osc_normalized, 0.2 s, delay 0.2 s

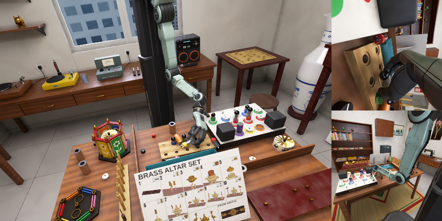R 574 -200 52, -5 -70 -71, 98 -18 11, 50, tips 19 21 148, 31 90 150, 8 91 150, -13 48 80. Base. Camera 1174 -711 818, -71 42 -56, 56 82 -10

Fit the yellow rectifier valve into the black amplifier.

[0.000, 0.000, 0.000, 0.000, 0.000, 0.000, 0.30, 0.000, 0.009, 0.000, 0.000, -0.023, 0.000, 0.000, -0.015, 0.000, 0.000, 0.000, 0.000, 0.000, 0.000, 0.000]
